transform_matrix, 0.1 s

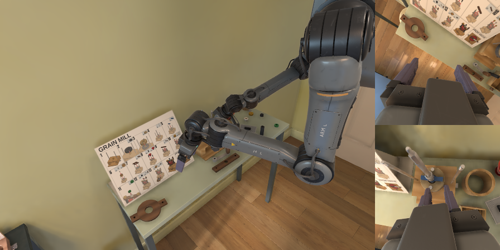R 509 -93 153, 59 -3 -81, -6 -100 0, 33. L 436 270 250, 32 2 -95, 6 -100 0, 94. Base. Camera 24 796 908, 48 -65 -59, -84 -53 -9
right matrix: 0.807 -0.057 0.587 0.509 -0.047 -0.998 -0.033 -0.093 0.588 -0.001 -0.809 0.153; gripper: 0.033
left matrix: 0.946 0.063 0.317 0.436 0.061 -0.998 0.016 0.270 0.317 0.004 -0.948 0.250; gripper: 0.094
base: 0.000 0.000 0.000

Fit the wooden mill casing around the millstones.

right matrix: 0.823 -0.058 0.565 0.488 -0.049 -0.998 -0.032 -0.136 0.566 -0.001 -0.825 0.140; gripper: 0.029
left matrix: 0.946 0.063 0.317 0.436 0.061 -0.998 0.017 0.270 0.318 0.004 -0.948 0.250
